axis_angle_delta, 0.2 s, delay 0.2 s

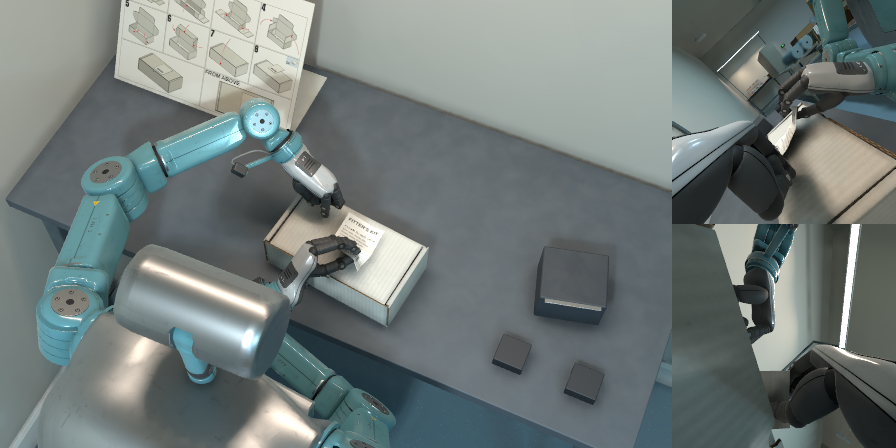R 504 -1 922, 75 -62 -22, 31 4 95, 12, tips 15 33 125, 21 61 125, 4 60 126. L 571 89 899, -1 -21 -98, 4 98 -21, 0, tips 21 -44 80, 17 -48 125, 6 -44 74. Base. Camera -263 -436 2454, 45 27 -85, 50 -87 -1

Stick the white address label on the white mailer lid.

right position: 0.0 0.0 0.0; gripper: 1.1; thumb: 0.1 0.0 0.0; index: 0.0 0.0 0.0; middle: 0.0 0.0 0.0
left position: 0.5 -1.6 0.1; rotation: 1.00 -0.03 -0.09 0.1; thumb: 0.1 0.0 0.1; index: 0.0 0.0 0.0; middle: 0.0 0.0 0.1
base: 0.0 0.0 0.0
